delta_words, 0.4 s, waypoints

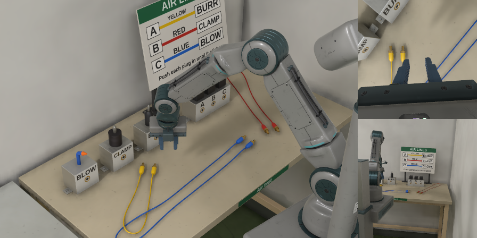R -37 1179 1479, 0 97 26, 100 0 1, 32. Base. Camera 2147, 0 59 81, 100 0 0

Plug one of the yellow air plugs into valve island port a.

R left 50 down 68 away 2 tipaway 3 cw 7 B500500500
